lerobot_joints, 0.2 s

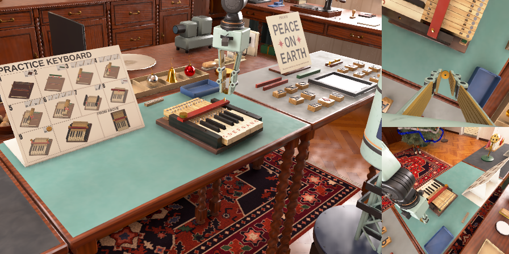R joints 60 43 118 -1 19 -76, 370 -586 73, 0 -1 -100, 30 -95 1, 25. Torso joints 166. Base. Camera 1451 386 624, -60 -66 -45, -75 66 3
{"j1.pos": 59.7, "j2.pos": 42.9, "j3.pos": 117.5, "j4.pos": -1.1, "j5.pos": 19.2, "j6.pos": -76.1, "grip.pos": 14, "t1.pos": 166.3, "forward.pos": 0.0, "left.pos": 0.0, "turn_left.pos": 0.0}

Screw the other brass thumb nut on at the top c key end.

{"j1.pos": 57.8, "j2.pos": 41.9, "j3.pos": 117.6, "j4.pos": 0.1, "j5.pos": 20.7, "j6.pos": -92.8, "grip.pos": 0, "t1.pos": 166.3, "forward.pos": -0.2, "left.pos": 0.0, "turn_left.pos": 0.0}
